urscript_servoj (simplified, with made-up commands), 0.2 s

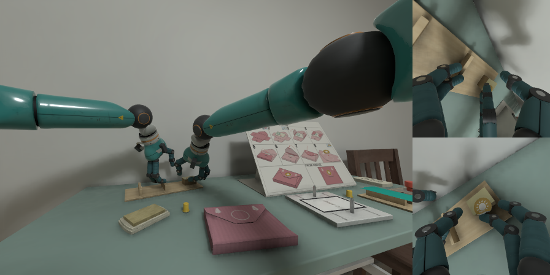R joints 113 10 -83 37 -106 44 -30, 726 160 42, 56 34 -76, 12 -94 -33, 46, tips 0 -43 145, 12 37 146, -12 3 143. L joints 88 62 -55 82 -114 62 28, 713 249 58, 54 -12 -83, 81 -19 56, 66, tips 0 43 142, 12 -41 143, -12 -39 143. Torso joints 392. Base. Head 9 0. Camera 185 14 190, 99 15 0, 15 -99 0
right: servoj([1.9752, 0.1729, -1.4463, 0.6513, -1.8418, 0.7643, -0.5289])
right: rq_move(163)
right: set_thumb([0.000, -0.043, 0.145])
right: set_index([0.012, 0.037, 0.146])
right: set_middle([-0.012, 0.003, 0.143])
left: servoj([1.5305, 1.0880, -0.9593, 1.4304, -1.9837, 1.0815, 0.4866])
left: rq_move(122)
left: set_thumb([0.000, 0.043, 0.142])
left: set_index([0.012, -0.041, 0.143])
left: set_middle([-0.012, -0.039, 0.143])
set_torso([0.392])
set_base([0.000, 0.000, 0.0000])
set_head([0.1550, 0.0010])

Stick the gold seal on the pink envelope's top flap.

right: servoj([1.9796, 0.1709, -1.4432, 0.6435, -1.8373, 0.7676, -0.5366])
left: servoj([1.5221, 1.0836, -0.9640, 1.4289, -1.9976, 1.0675, 0.4923])
left: rq_move(112)
left: set_thumb([0.000, 0.042, 0.141])
left: set_middle([-0.012, -0.050, 0.145])
set_base([0.000, 0.000, -0.0001])
set_head([0.1531, 0.0024])
